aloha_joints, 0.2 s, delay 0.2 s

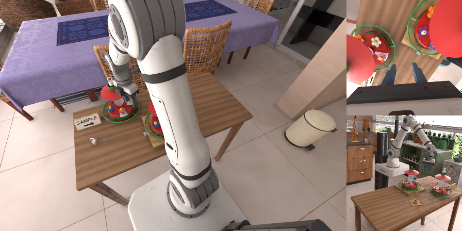R joints -4 20 112 0 47 71, 531 31 203, 0 0 -100, -92 -39 -1, 42. Torso joints 476. Base. Head -31 52. Camera -12 111 740, 53 -32 -79, -51 -86 0
[-0.065, 0.350, 1.962, 0.005, 0.825, 1.234, 0.38, 0.476, 0.000, 0.000, 0.000, -0.540, 0.906]

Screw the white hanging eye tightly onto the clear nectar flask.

[-0.208, 0.475, 1.890, 0.010, 0.770, 0.614, 0.38, 0.476, 0.000, 0.000, 0.000, -0.538, 0.907]
